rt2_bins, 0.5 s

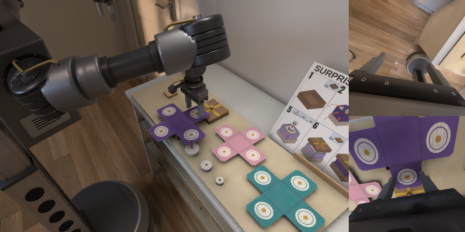R 511 -287 75, 0 2 -100, 12 99 2, 63. L 564 387 296, 0 0 -100, 0 -100 0, 110. Camera 27 -799 693, 44 59 -67, 74 -66 -10

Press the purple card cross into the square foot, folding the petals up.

0 101 133 131 144 129 197 117 128 128 128 128 128 128 0
